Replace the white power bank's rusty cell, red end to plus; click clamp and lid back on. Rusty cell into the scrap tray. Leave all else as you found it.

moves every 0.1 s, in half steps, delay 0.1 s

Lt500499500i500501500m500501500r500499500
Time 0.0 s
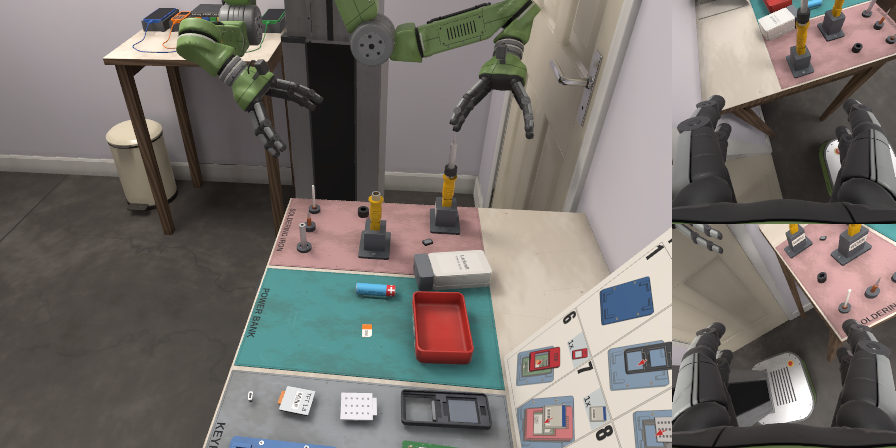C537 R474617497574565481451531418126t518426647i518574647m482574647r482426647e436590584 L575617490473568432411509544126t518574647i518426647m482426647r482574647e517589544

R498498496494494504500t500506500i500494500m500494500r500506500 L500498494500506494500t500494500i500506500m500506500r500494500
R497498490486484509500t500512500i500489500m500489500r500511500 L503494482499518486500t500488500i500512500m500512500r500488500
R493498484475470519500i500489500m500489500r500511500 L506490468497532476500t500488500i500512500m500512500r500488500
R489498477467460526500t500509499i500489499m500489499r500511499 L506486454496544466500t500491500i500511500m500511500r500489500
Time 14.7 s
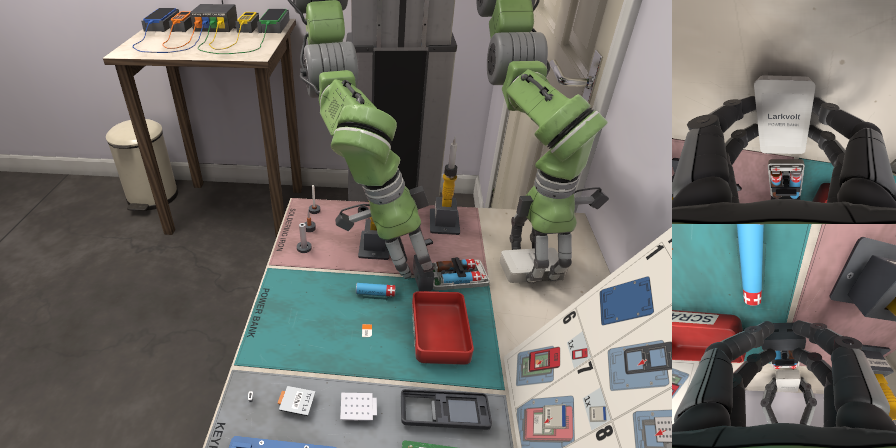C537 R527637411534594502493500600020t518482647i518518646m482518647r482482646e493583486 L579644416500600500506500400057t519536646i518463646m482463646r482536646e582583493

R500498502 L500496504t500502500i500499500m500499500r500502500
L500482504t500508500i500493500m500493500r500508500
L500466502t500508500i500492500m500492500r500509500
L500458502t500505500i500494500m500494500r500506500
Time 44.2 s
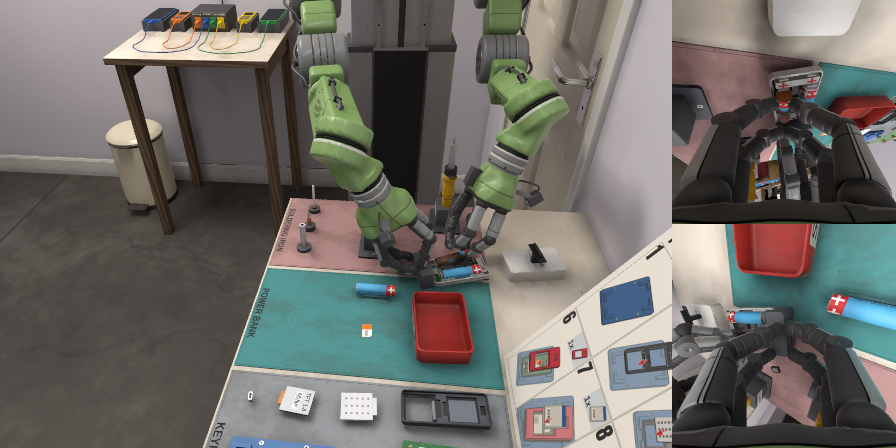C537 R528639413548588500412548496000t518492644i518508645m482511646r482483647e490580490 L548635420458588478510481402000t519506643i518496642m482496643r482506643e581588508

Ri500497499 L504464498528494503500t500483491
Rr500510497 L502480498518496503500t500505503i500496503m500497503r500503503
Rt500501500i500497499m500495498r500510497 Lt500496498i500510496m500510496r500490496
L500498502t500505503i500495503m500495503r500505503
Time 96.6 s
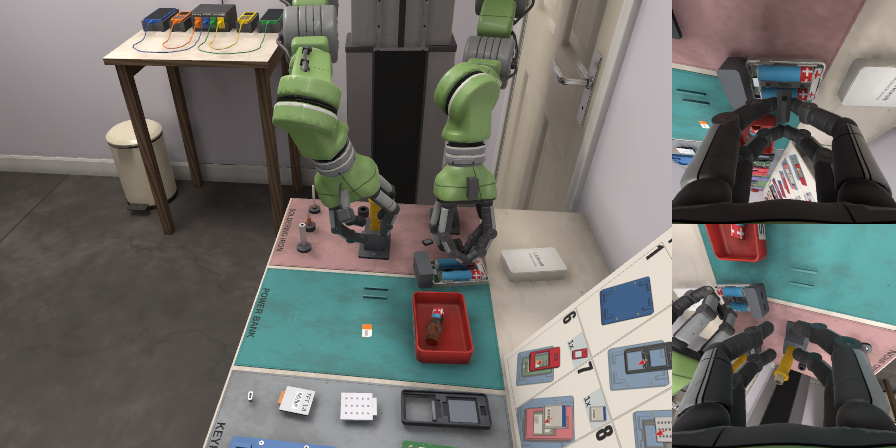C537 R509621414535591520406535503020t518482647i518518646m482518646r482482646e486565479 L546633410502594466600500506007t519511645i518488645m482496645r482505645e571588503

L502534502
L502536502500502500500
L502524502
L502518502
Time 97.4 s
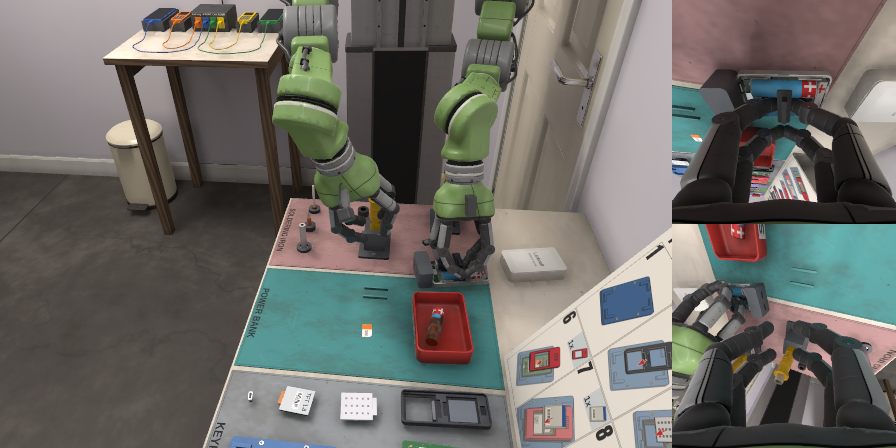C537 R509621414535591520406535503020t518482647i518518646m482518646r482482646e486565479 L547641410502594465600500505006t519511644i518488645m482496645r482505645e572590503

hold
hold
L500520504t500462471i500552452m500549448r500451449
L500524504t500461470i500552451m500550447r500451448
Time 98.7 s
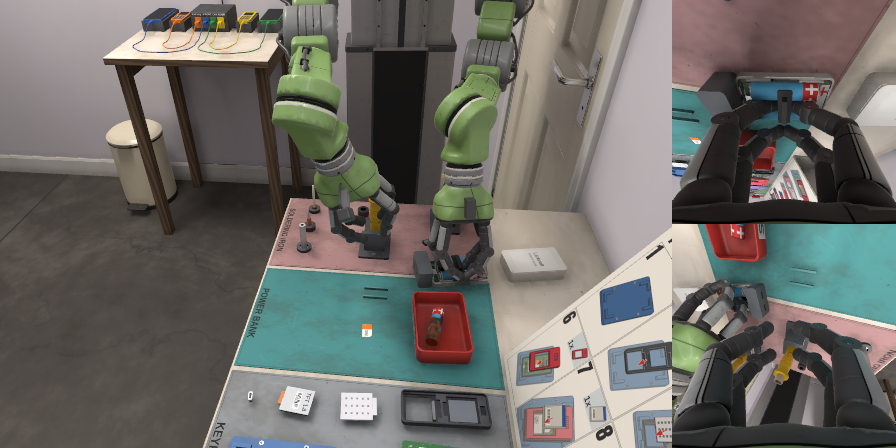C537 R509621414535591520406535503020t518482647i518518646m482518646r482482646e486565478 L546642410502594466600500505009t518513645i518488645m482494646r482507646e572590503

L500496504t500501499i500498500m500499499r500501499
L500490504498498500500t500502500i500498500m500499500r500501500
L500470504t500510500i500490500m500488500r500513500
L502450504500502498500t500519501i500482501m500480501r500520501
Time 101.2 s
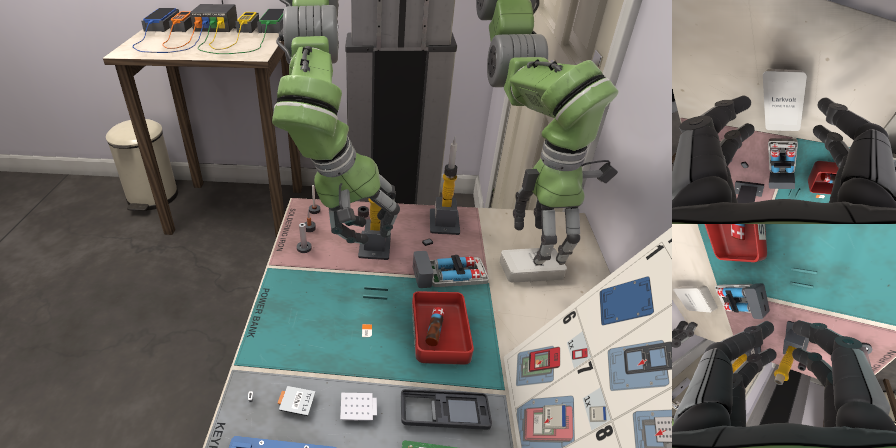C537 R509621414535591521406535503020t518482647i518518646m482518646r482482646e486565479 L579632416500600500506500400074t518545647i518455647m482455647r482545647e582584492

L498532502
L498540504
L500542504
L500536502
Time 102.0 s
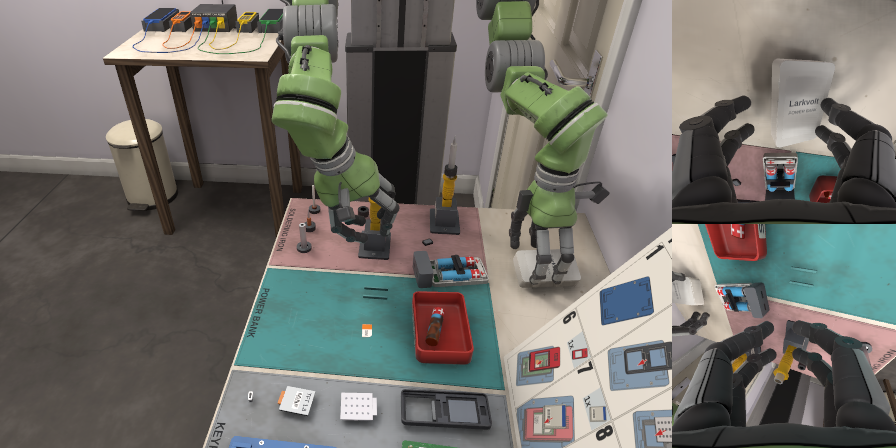C537 R509621414535591520406535503020t518482647i518518646m482518646r482482646e486565479 L579642415500600498505498400077t518548646i518455647m482455647r482548646e582587493

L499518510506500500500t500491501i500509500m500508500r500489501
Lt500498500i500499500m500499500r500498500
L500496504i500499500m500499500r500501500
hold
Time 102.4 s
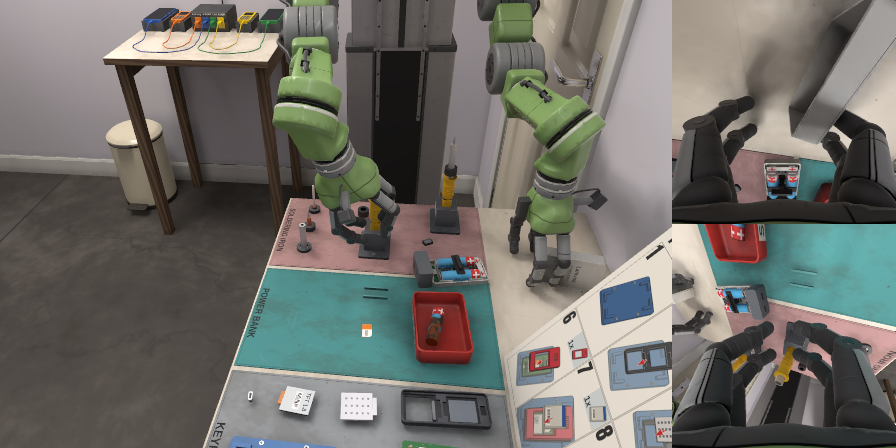C537 R509621414535591520406535503020t518482647i518518646m482518646r482482646e486565479 L579644416500600500506500400072t518544647i518456647m482456647r482544647e581588494

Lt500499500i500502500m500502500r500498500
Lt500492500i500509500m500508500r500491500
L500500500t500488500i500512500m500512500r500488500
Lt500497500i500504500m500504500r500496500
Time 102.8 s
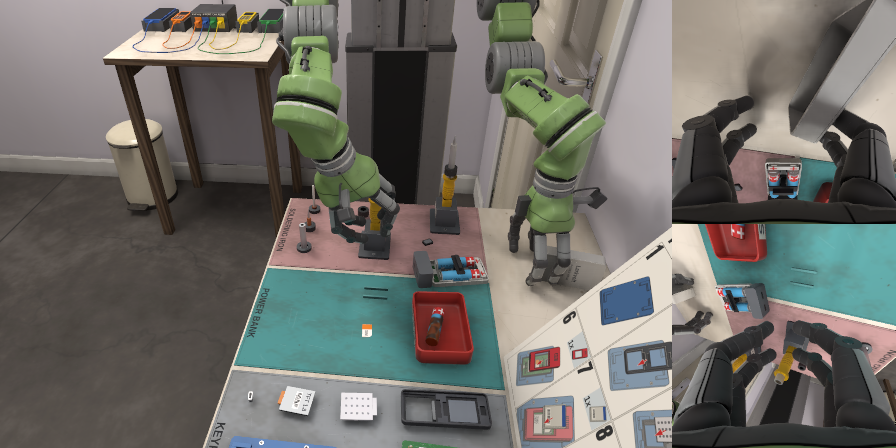C537 R509621414535591520406535503020t518482647i518518646m482518646r482482646e486565479 L579644416500600500506500400059t518538647i518462647m482462647r482538647e582587493

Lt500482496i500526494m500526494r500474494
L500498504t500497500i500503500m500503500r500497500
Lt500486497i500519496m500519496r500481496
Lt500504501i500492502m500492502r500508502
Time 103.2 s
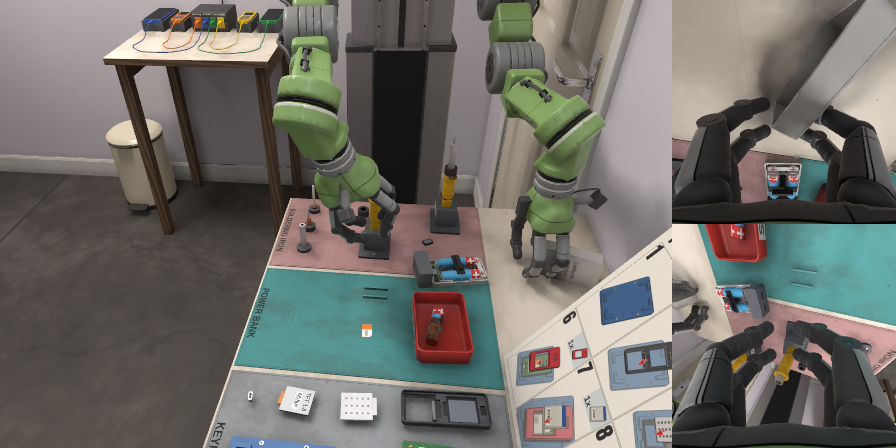C537 R509621414535591520406535503020t518482647i518518646m482518646r482482646e486565479 L579644416500600500506500400037t518528646i518475645m482475645r482525645e582588494

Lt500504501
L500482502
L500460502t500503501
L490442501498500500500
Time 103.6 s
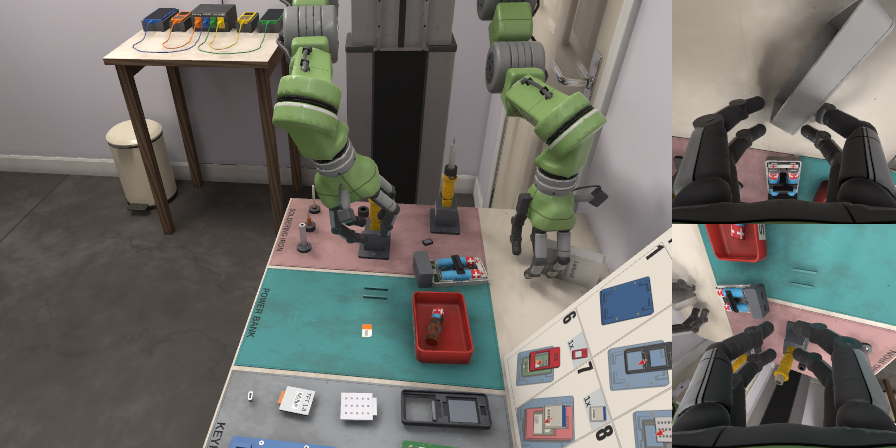C537 R509621414535591521406535503020t518482647i518518646m482518646r482482646e486565479 L579639416500600499506499400046t518532647i518469646m482469646r482531646e582587493

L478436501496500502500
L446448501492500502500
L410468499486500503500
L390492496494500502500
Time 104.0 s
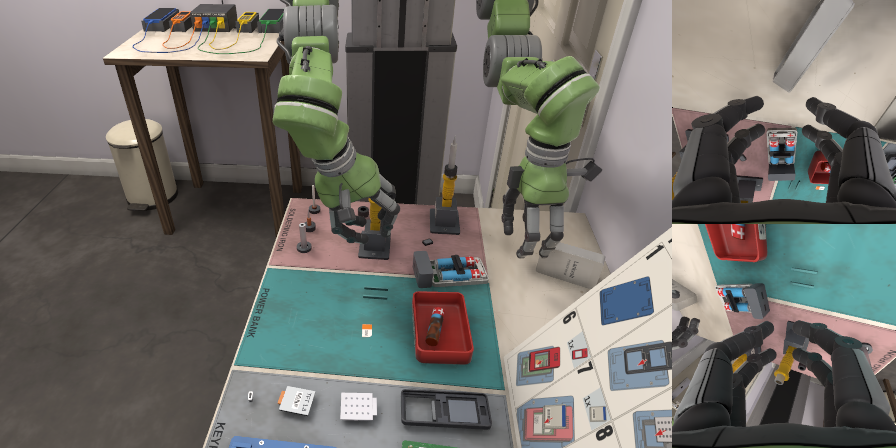C537 R509621414535591521406535503020t518482647i518518646m482518646r482482646e486565479 L568630415499600493506493400046t518532647i518469646m482469646r482531646e578585495

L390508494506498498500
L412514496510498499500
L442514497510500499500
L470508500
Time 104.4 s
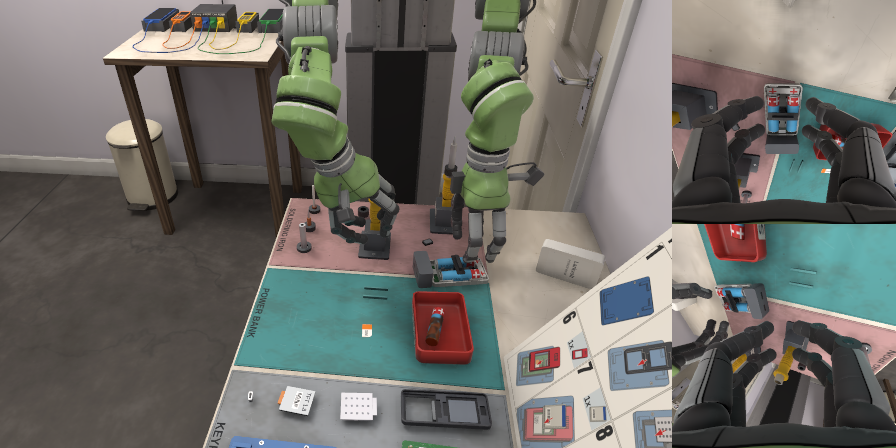C537 R509621414535591521406535503020t518482647i518518646m482518646r482482646e486565479 L549632414501600499506499400046t518532647i518469646m482469646r482531646e570581489

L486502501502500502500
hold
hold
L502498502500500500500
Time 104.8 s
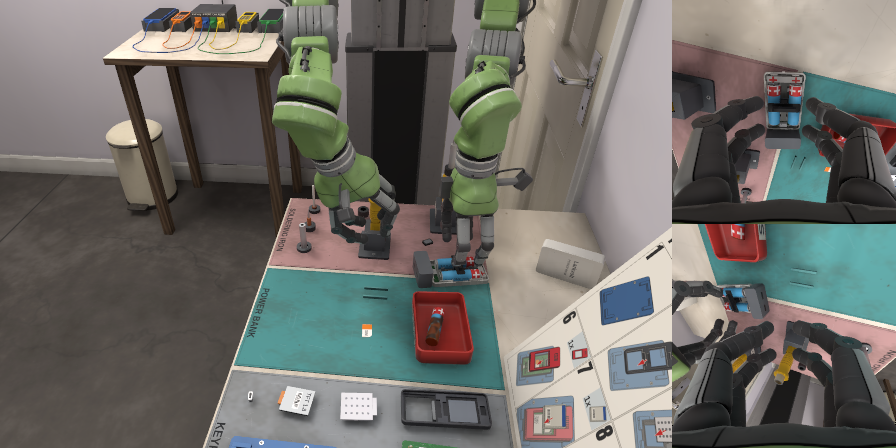C537 R509621414535591520406535503020t518482647i518518646m482518646r482482646e486565479 L547633414500600500506500400046t518532647i518469646m482469646r482531646e569580488

hold
hold
L516488499502490496500t500504500i500495500m500495500r500505500
L534480496504478494500t500510500i500489500m500490500r500511500
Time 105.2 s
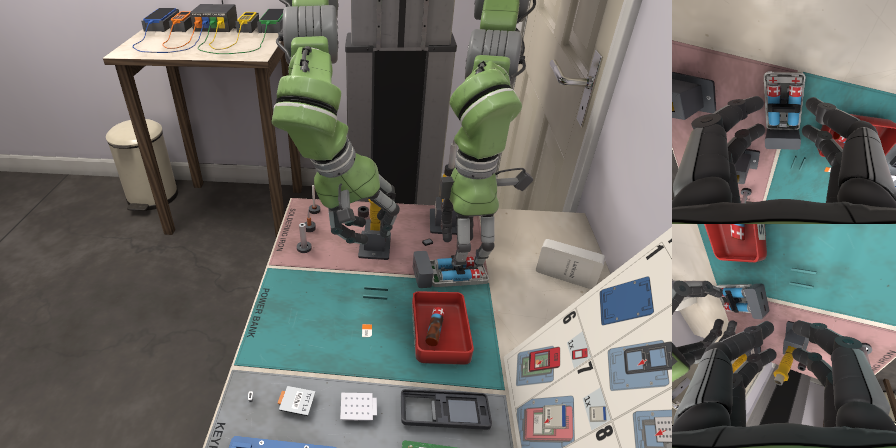C537 R509621414535591520406535503020t518482647i518518646m482518646r482482646e486565479 L549631413502600501512501401050t518533647i518467646m482467646r482533646e569579487

L546476494504470492500t500515500i500484500m500485500r500516500
L550476493506466490500t500517500i500482500m500482500r500518500
L552478493506466490500t500518500i500481500m500481500r500519500
L550484493507466488500t500518500i500481500m500481500r500519500
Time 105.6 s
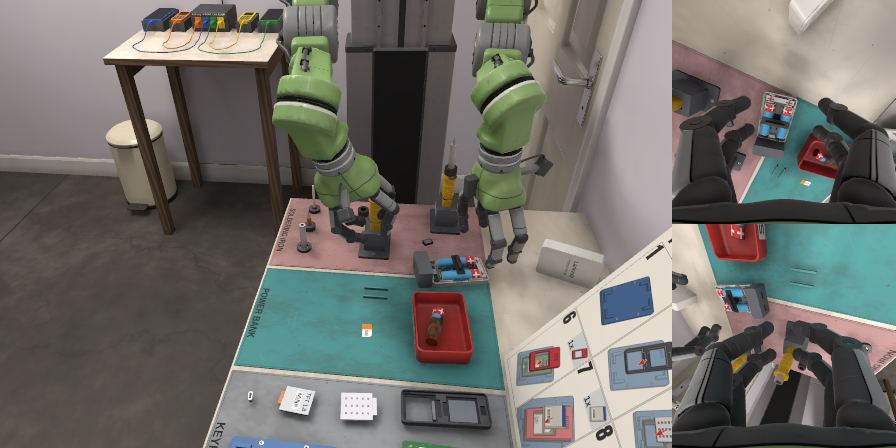C537 R509621414535591520406535503020t518482647i518518646m482518646r482482646e486565479 L560627412507600507536504407092t518554647i518446647m482447647r482554647e572575484

L550492493507466488500t500513500i500486500m500486500
L552494493504466490500
L552498493504464490500
L552500493506466490500
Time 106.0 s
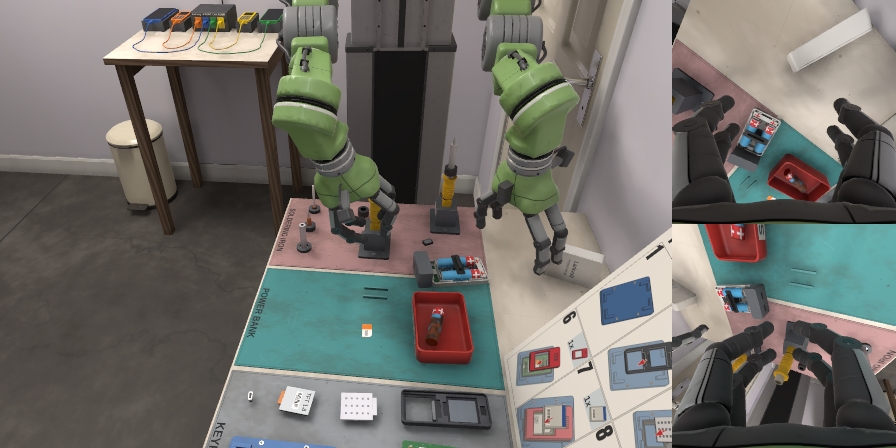C537 R509621414535591520406535503020t518482647i518518646m482518646r482482646e486565479 L572627410512598514559504419112t518564647i518436647m482436647r482564647e575570479

L550502493507466488500
L552504493505466488500
L551504491504466490500
L550504493504466490500
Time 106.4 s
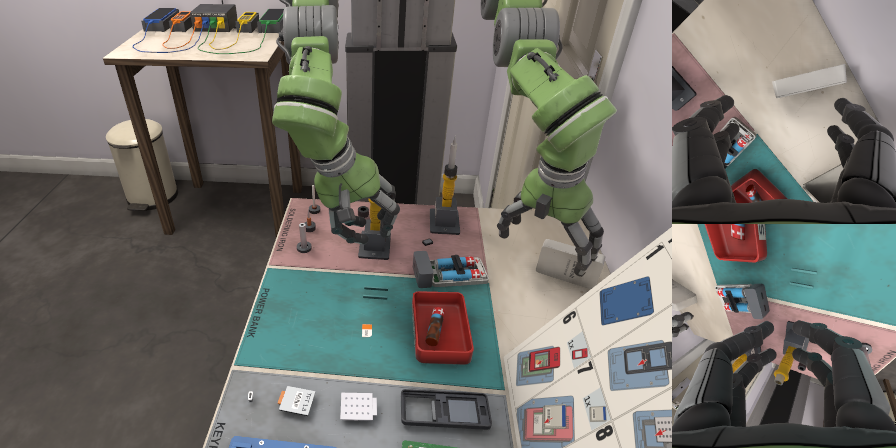C537 R509621414535591520406535503020t518482647i518518646m482518646r482482646e486565479 L583628408515596522578502437113t518564647i518436647m482436647r482564647e578566473

L544502494504472490500
L534502496504478492500
L522500499502486496500
L510498501500494498500
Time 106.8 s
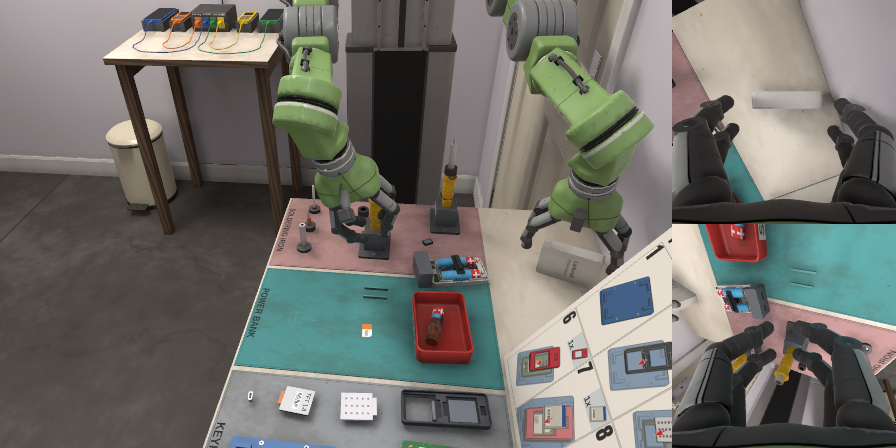C537 R509621414535591520406535503020t518482647i518518646m482518646r482482646e486565479 L589628407515595527586501449113t518564647i518436647m482436647r482564647e581561468

L502498502
hold
hold
hold
L498518504500498500500
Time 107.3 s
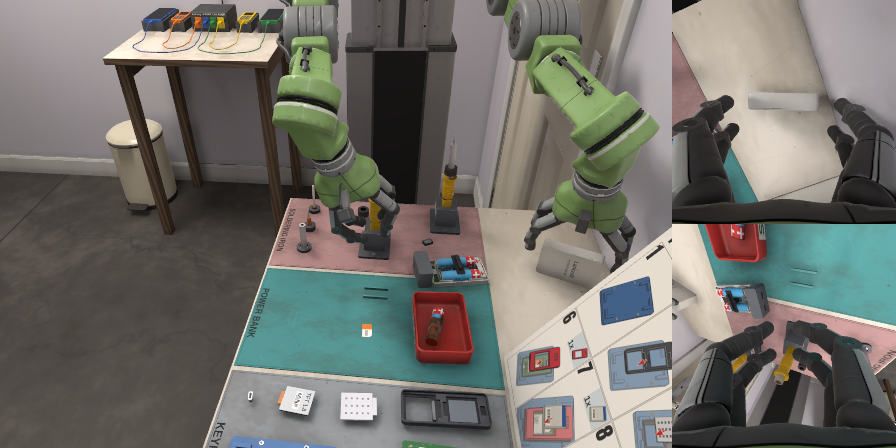C537 R509621414535591520406535503020t518482647i518518646m482518646r482482646e486565479 L590628407516595527586500449113t518564647i518436647m482436647r482564647e581561467

L498538506
L500542506
L500534504498500500500
L500532504
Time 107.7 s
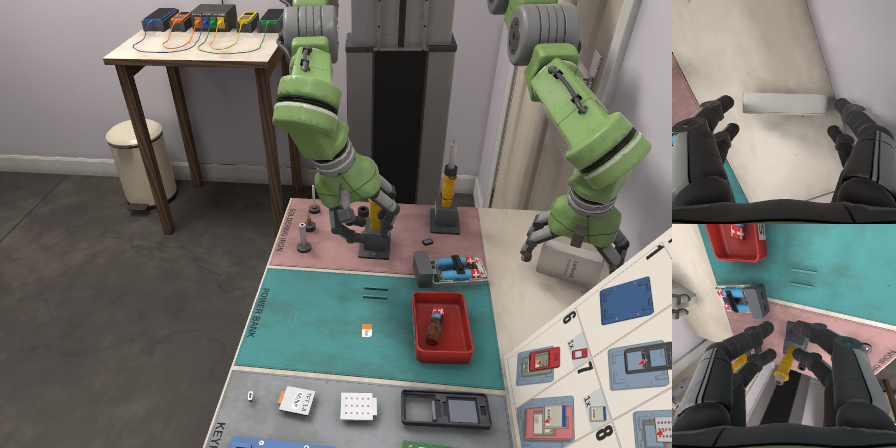C537 R509621414535591520406535503020t518482647i518518646m482518646r482482646e486565479 L590638407515595527587500450113t518564647i518436647m482436647r482564647e581564467

L498530504
L500516502
L500504502
hold
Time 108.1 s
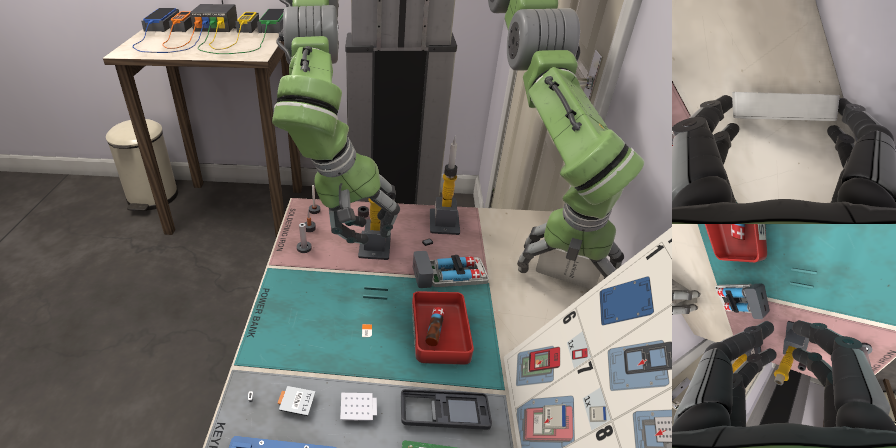C537 R509621414535591520406535503020t518482647i518518646m482518646r482482646e486565479 L590641407515595527587500450113t518564647i518436647m482436647r482564647e581565466

hold
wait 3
L500496506
hold
hold
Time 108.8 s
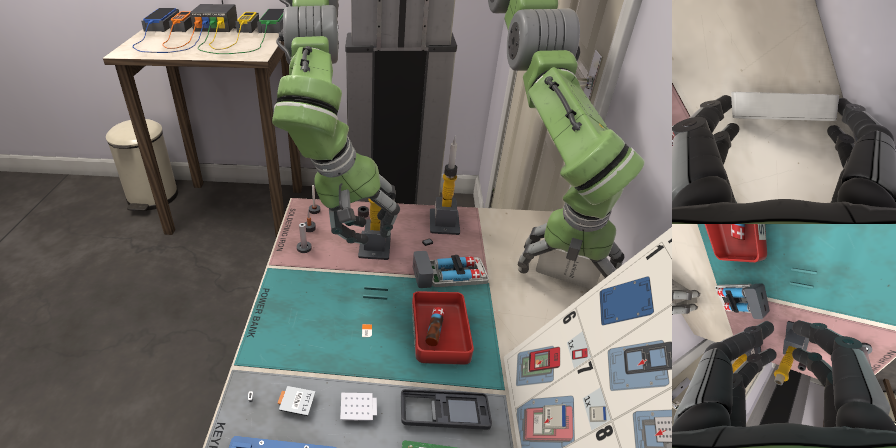C537 R509621414535591521406535503020t518482647i518518646m482518646r482482646e486565479 L590641407516595527587500450113t518564647i518436647m482436647r482564647e581566467

hold
L498500504t500497500i500502500m500502500r500498500
Lt500491500i500508500m500508500r500492500
Lt500488500i500511500m500511500r500488500
Lt500490500i500511500m500511500r500488500
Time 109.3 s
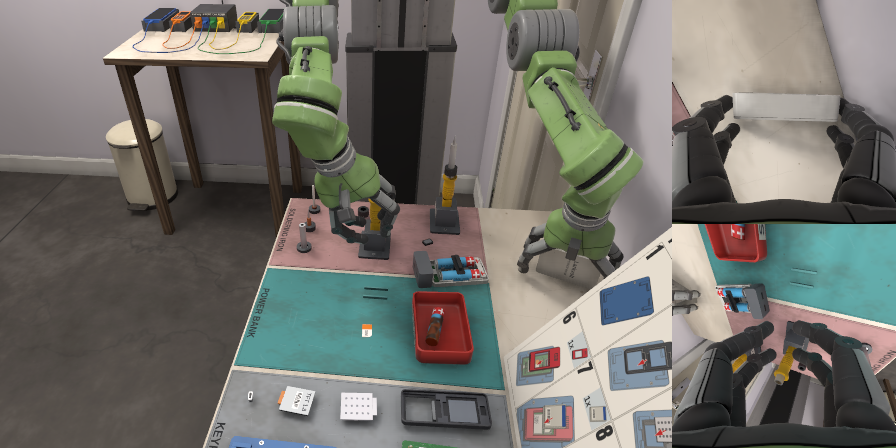C537 R509621414535591520406535503020t518482647i518518646m482518646r482482646e486565479 L589641407515595527587500450103t518559647i518440647m482440647r482560647e581566467

Lt500494500i500504500m500504500r500495500
Lt500506500i500499500m500504500r500496500
Lt500503500i500507500m500505500r500494500
Lt500494501i500520501m500517500r500483500
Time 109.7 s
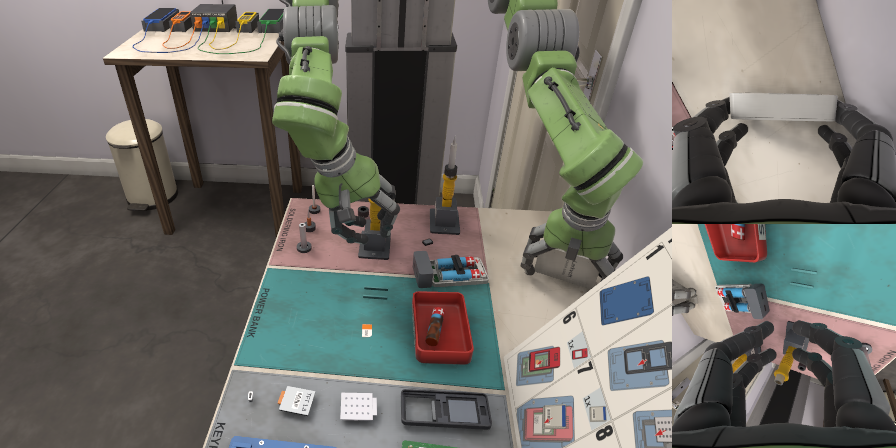C537 R509621414535591520406535503020t518482647i518518646m482518646r482482646e486565479 L589641407515595527587500450096t518556647i518444647m482448647r482551647e581566467

Lt500479500i500533497m500530497r500471497
L500496502t500477500i500532497m500529496r500472496
L498486502496496502500t500476499i500531496
L494474498488490503500t500482500i500525498m500501500r500498500
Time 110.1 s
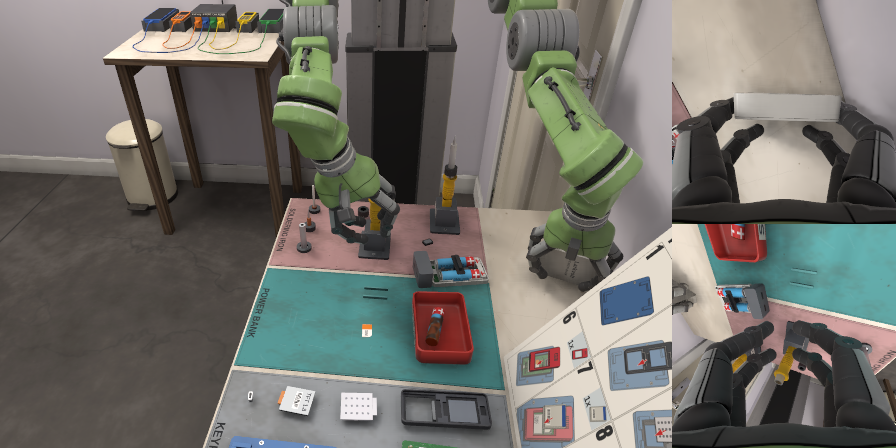C537 R509621414535591520406535503020t518482647i518518646m482518646r482482646e486565479 L589641407515595527587500450090t518555647i518449647m482476644r482523644e582566467

L488476493478482507500t500486500i500520499m500491502r500509502
L485484489469474510500t500490500i500518499m500486502r500513502
L483488487465468512500t500492500i500515500m500488502r500512502
L481488483463466512500t500493500i500514500m500490501r500509501
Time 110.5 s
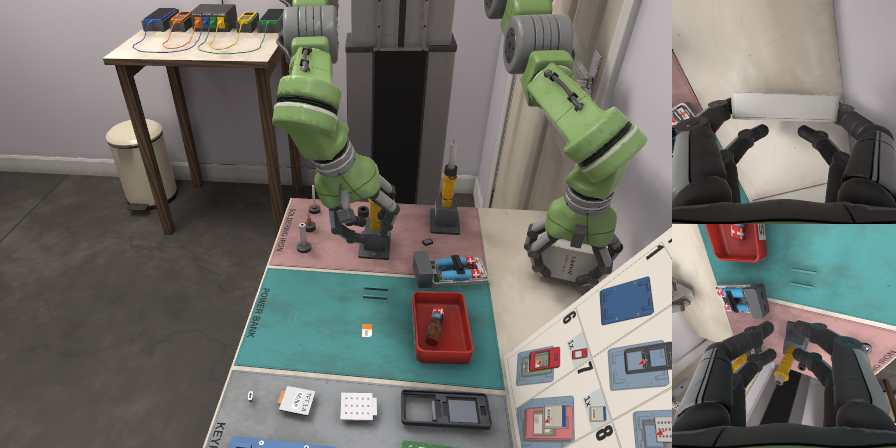C537 R509621414535591521406535503020t518482647i518518646m482518646r482482646e486565479 L586637404507599510594497465091t518554646i518447647m482469646r482529645e583572477

L479490483463468512500t500494501i500512500m500493501r500507501
L479492485461468512500t500494501i500511500m500494500r500505500
L484496495457476510500t500495501r500504500
L490500507453486510500i500510500m500497500r500503500
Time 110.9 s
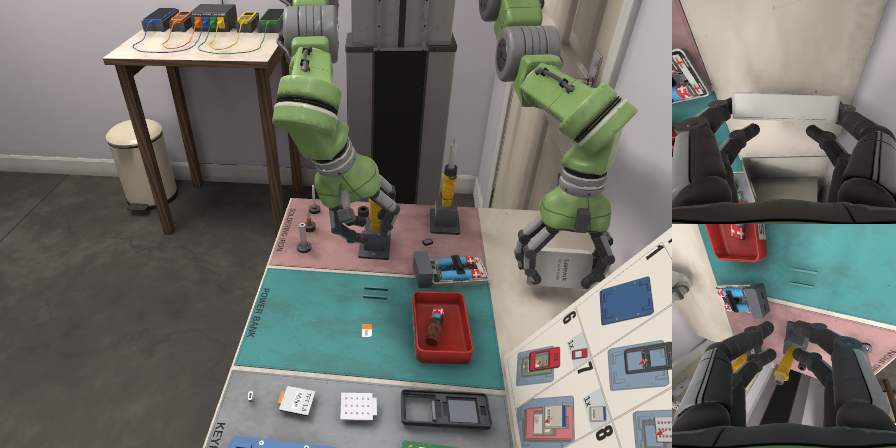C537 R509621414535591521406535503020t518482647i518518646m482518646r482482646e486565479 L582635399499599483599499489092t518555646i518447647m482461646r482537646e583581490

L497506518452492508500m500498500r500503500
L501508524450498505500i500509500m500498500
L503510526448500503500
L503510524448500503500
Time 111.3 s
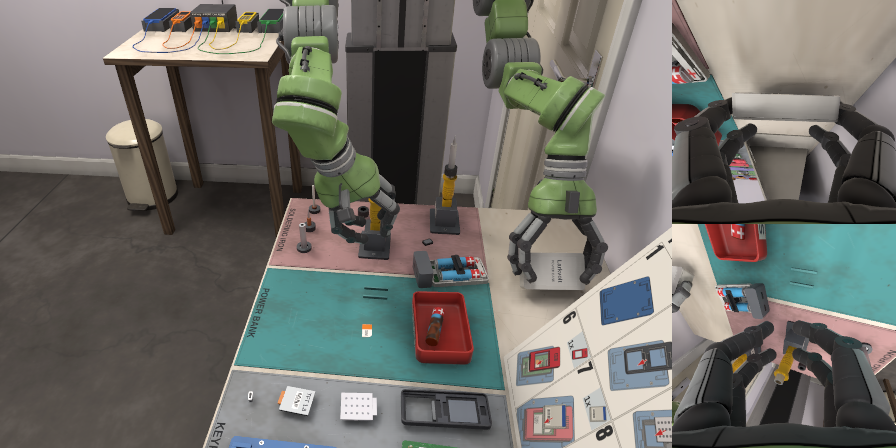C537 R509621414535591521406535503020t518482647i518518646m482518646r482482646e486565479 L581636402496586449600501494092t518556646i518447646m482458646r482540646e583593514

L501512522450500503500
L501512520456500502500t500495500i500509500
L501514518468500500500m500499500r500501500
L501516514482500501500
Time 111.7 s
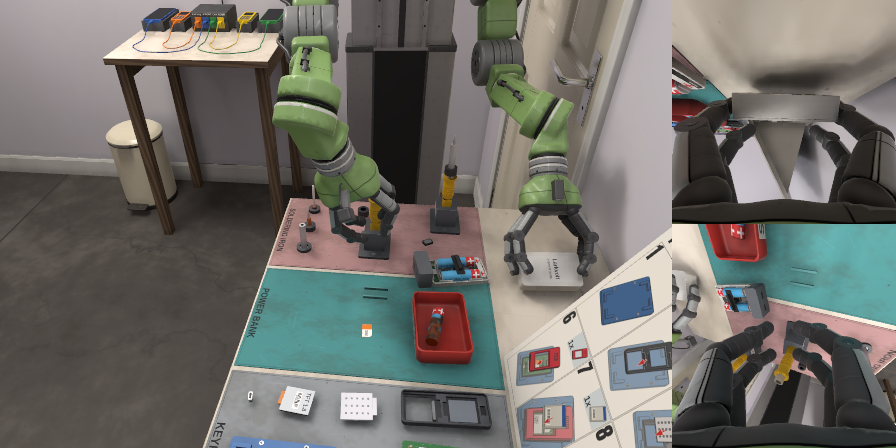C537 R509621414535591521406535503020t518482647i518518646m482518646r482482646e486565479 L582638406495564424600500494092t518555646i518447646m482458646r482541646e583599532

L501518512
L501516510
L500510506498500500500t500495501
hold
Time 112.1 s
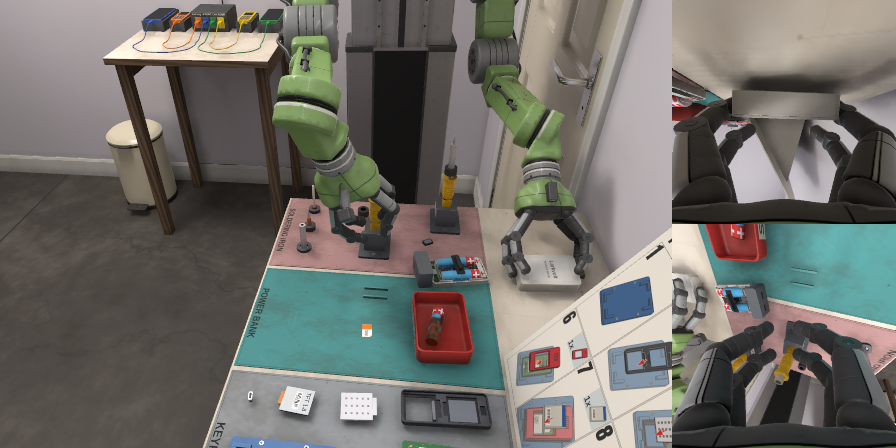C537 R509621414535591520406535503020t518482647i518518646m482518646r482482646e486565479 L582641407495560420600500494092t518556646i518447646m482457646r482541646e583599535

hold
hold
Lt500497500i500504500
Lt500500499i500500501
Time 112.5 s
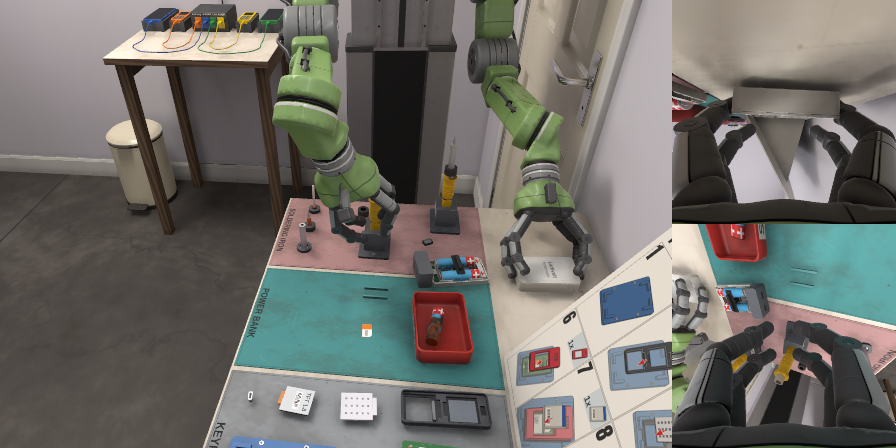C537 R509621414535591520406535503020t518482647i518518646m482518646r482482646e486565479 L582641407495560420600500494092t518556646i518447646m482457646r482541646e583599535

L500500502t500501500i500499500m500499500r500501500
Lt500502500i500499500m500498500r500502500
Lt500503500i500498500m500497500r500503500
Lt500503500i500497500m500496500r500504500
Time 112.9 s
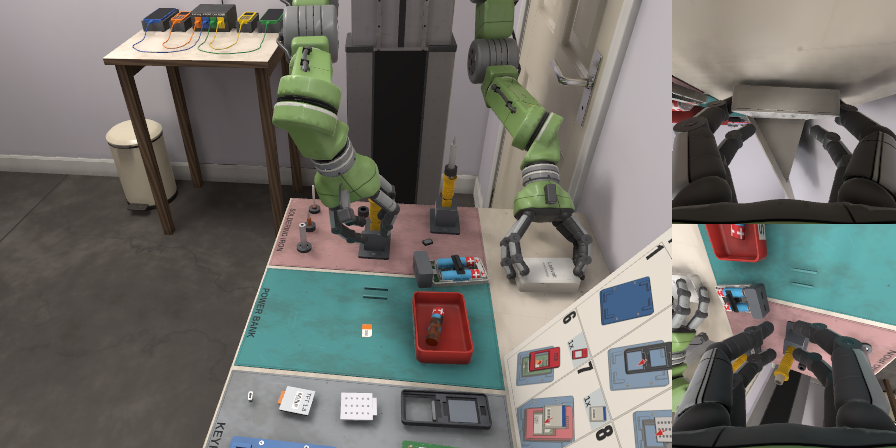C537 R509621414535591520406535503020t518482647i518518646m482518646r482482646e486565479 L582641407495560420600500494096t518558646i518446646m482456646r482542646e583599535

Lt500506500i500492500m500487500r500513500
Lt500507500i500489500m500483500r500518500
Lt500503501i500493500r500516500
Lt500499501i500498500
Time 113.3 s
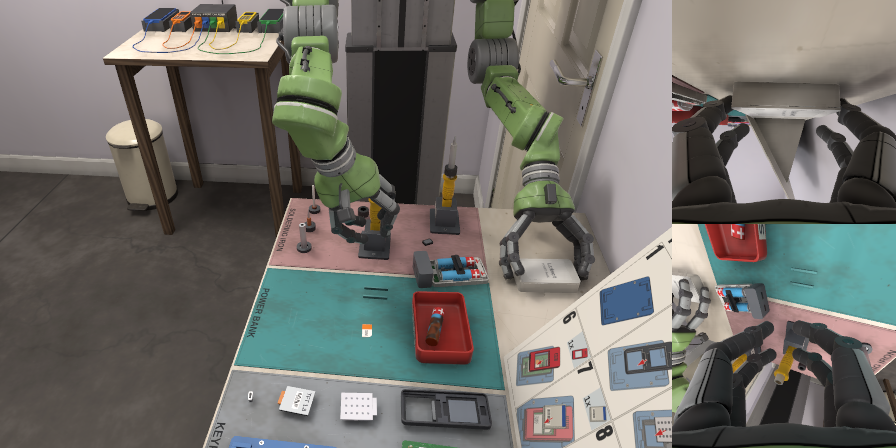C537 R509621414535591520406535503020t518482647i518518646m482518646r482482646e486565479 L582641407495560420600500494112t518564646i518437646m482443647r482556647e583599535

Li500502500
hold
hold
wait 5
L500488502
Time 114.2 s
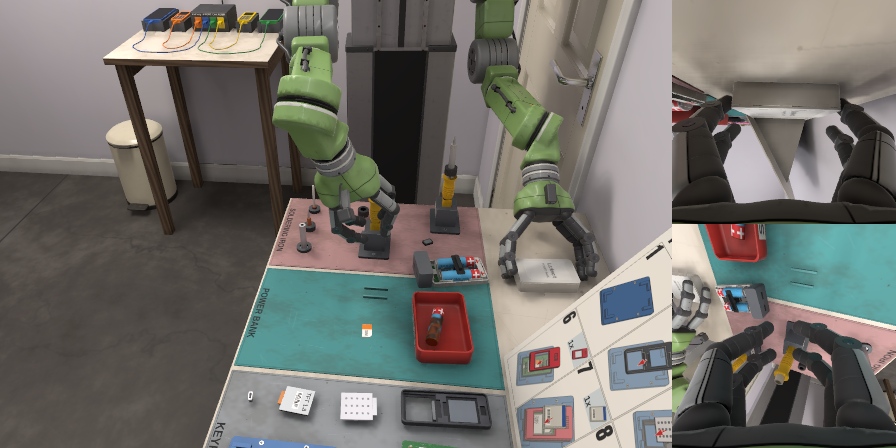C537 R509621414535591520406535503020t518482647i518518646m482518646r482482646e486565479 L582641407495560420600500494109t518562647i518438646m482438646r482562646e583599535

L500468502
L500454502504508494500
L500452502511524487500
L502462500517538481500
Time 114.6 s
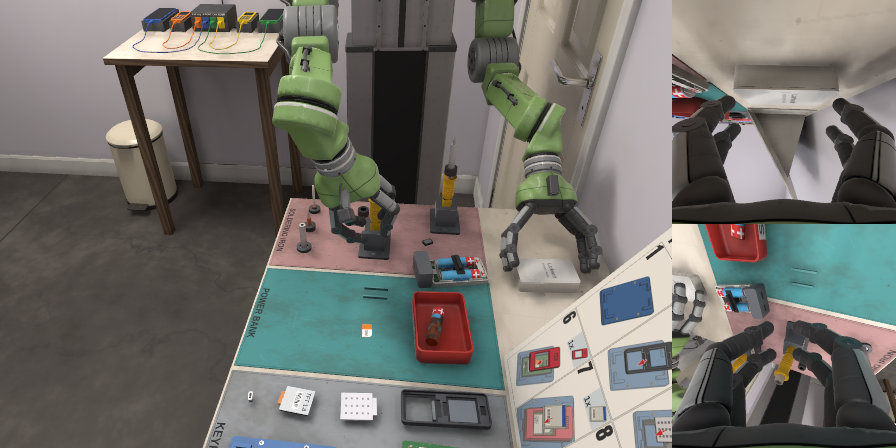C537 R509621414535591520406535503020t518482647i518518646m482518646r482482646e486565479 L582635408493562422599497489109t518562647i518438646m482438646r482562646e583598533

L502474498521548475500
L502486500525554471500
L502488500525554471500
L502488500525554471500
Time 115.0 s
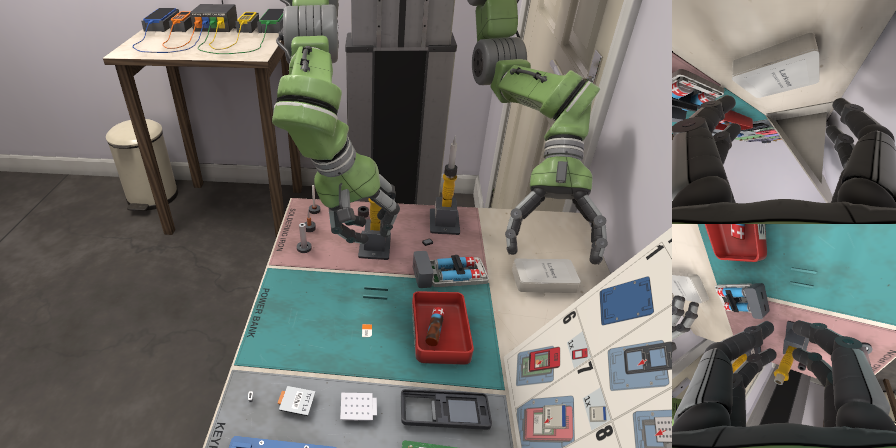C537 R509621414535591520406535503020t518482647i518518646m482518646r482482646e486565479 L582630408480576438587484454109t518562647i518438646m482438646r482562646e585595521

L500488500528556469500
L500492500528556469500
L500498500526554469500
L500502502526554469500
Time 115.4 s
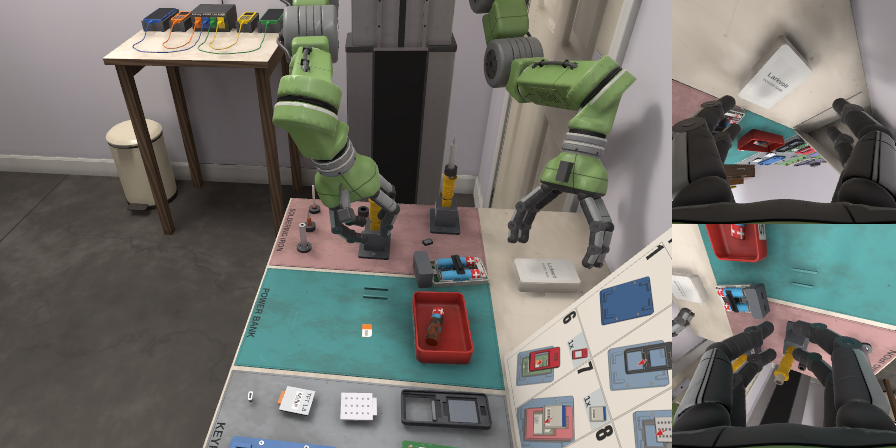C537 R509621414535591520406535503020t518482647i518518646m482518646r482482646e486565479 L582629408478590463557481420109t518562647i518438646m482438646r482562646e586589505

L500502502526554469500
L498504500525554471500
L496504500525552471500
L496502502521544475500
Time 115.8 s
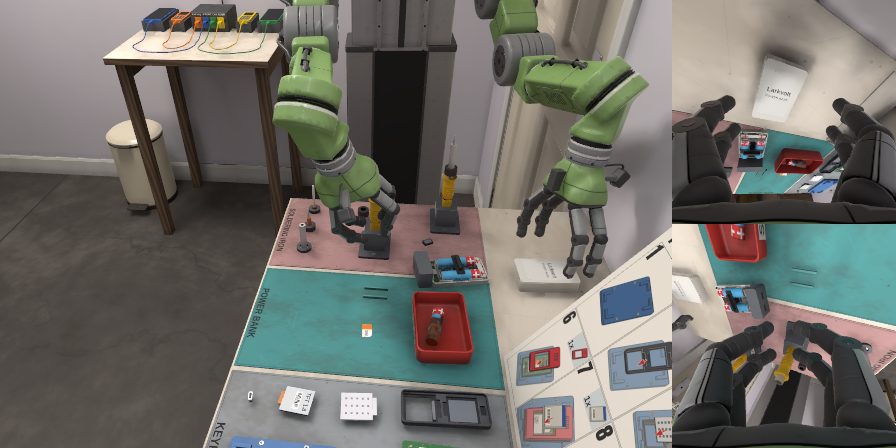C537 R509621414535591520406535503020t518482647i518518646m482518646r482482646e486565479 L582631408491599491511492401109t518562647i518438646m482438646r482562646e585582491

L498500502515532481500
L500502504509520488500
L500500504504510494500
hold
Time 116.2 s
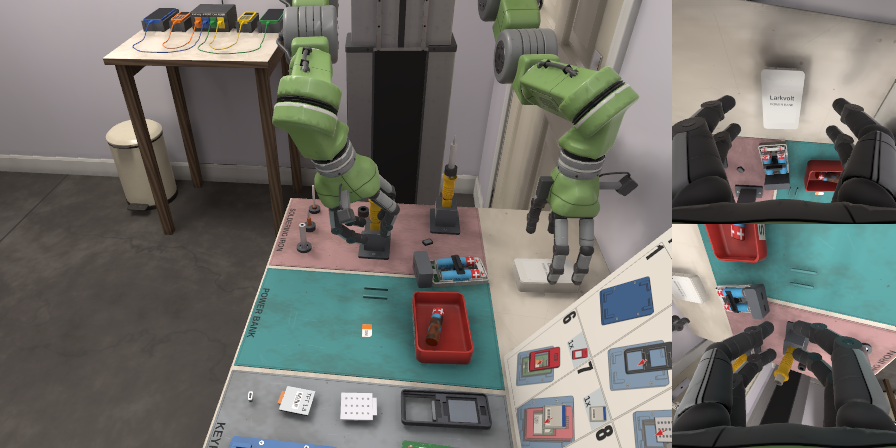C537 R509621414535591520406535503020t518482647i518518646m482518646r482482646e486565479 L582631409500600499494499400109t518562647i518438646m482438646r482562646e583579486

hold
hold
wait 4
L500500500
hold
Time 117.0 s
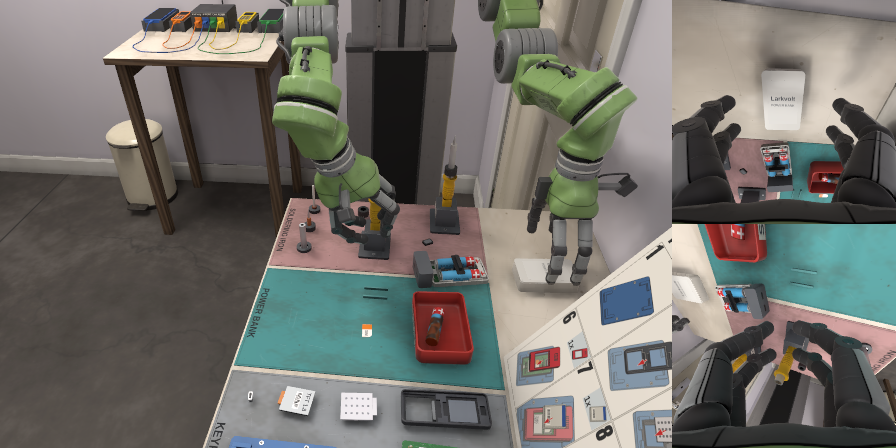C537 R509621414535591520406535503020t518482647i518518646m482518646r482482646e486565479 L582632409500600500494500400109t518562647i518438646m482438646r482562646e583579486

L500498502
hold
L498500502t500497500i500503500m500503500r500497500
L500508504t500491500i500509500m500509500r500491500
L500516504t500488500i500512500m500512500r500488500
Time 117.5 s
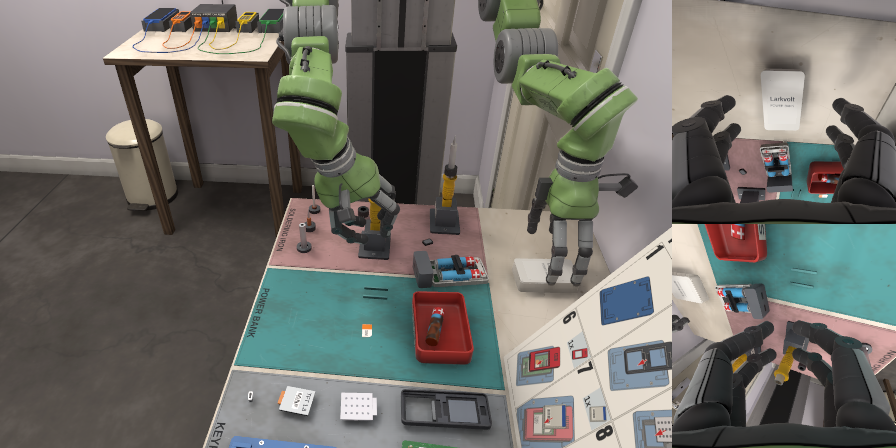C537 R509621414535591520406535503020t518482647i518518646m482518646r482482646e486565479 L582632409500600500494500400106t518561647i518439646m482439646r482561646e583579486

L500520504i500512500m500513500r500488500
L500520504t500494500i500505500m500506500r500495500
L500520504t500496500i500505500m500505500r500495500
L500520502500498500500t500496500i500505500m500503500r500496500
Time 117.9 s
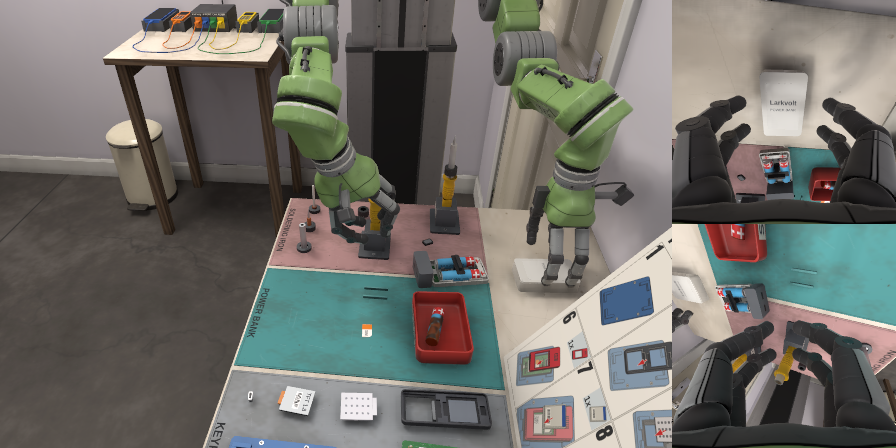C537 R509621414535591520406535503020t518482647i518518646m482518646r482482646e486565479 L582637409500600500494500400083t518549647i518451646m482452646r482549646e583581486

L500522502t500503500i500506500m500506500r500494500
L500522502t500496500i500516499m500516499r500484499
L500520502t500498500i500501500m500501500r500499500
L500518502t500494500i500505500m500505500r500495500
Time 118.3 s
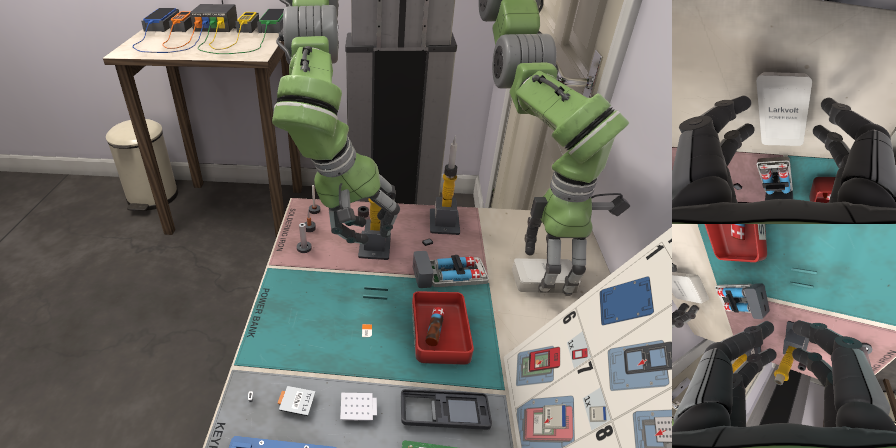C537 R509621414535591520406535503020t518482647i518518646m482518646r482482646e486565479 L582642409500600500494500400071t518548647i518461646m482461646r482539646e583582486

L500510502t500499500i500493501m500493501r500507501
L500504504m500495500
Li500495500r500505500
hold
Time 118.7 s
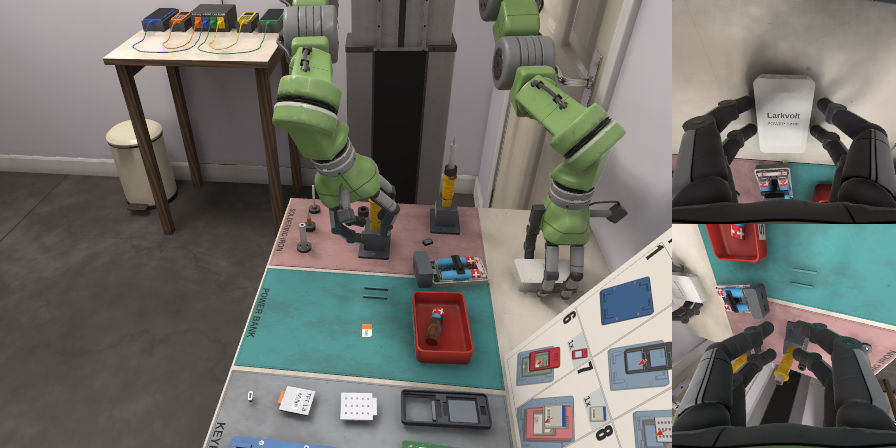C537 R509621414535591520406535503020t518482647i518518646m482518646r482482646e486565479 L582644409500600500494500400073t518545647i518456647m482457647r482544647e583583487

Lt500497500i500503500m500503500r500497500
Lt500492500i500509500m500509500r500491500
L500500502t500488500i500512500m500512500r500488500
Lt500499500i500501500m500502500r500499500
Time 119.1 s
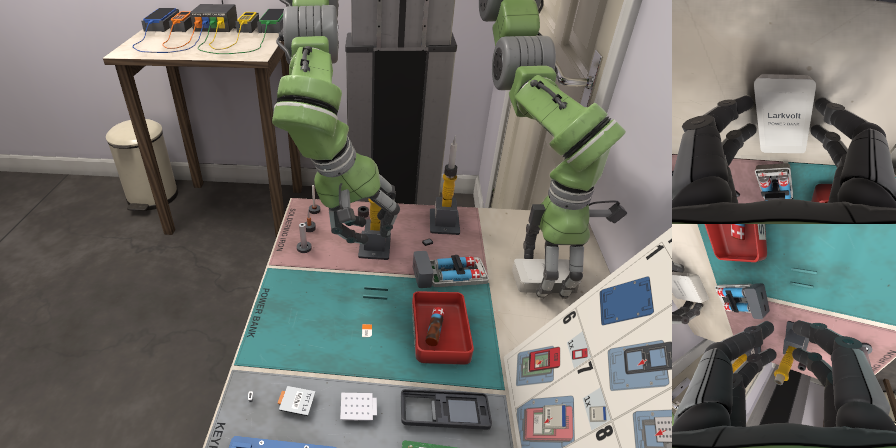C537 R509621414535591520406535503020t518482647i518518646m482518646r482482646e486565479 L582644409500600500494500400060t518538647i518462647m482462647r482538647e583583487

Lt500486497i500520496m500520496r500480496
Lt500468489i500544482m500544482r500456482
Lt500452477i500562462m500562462r500438462
Lt500452475i500562459m500562459r500437459
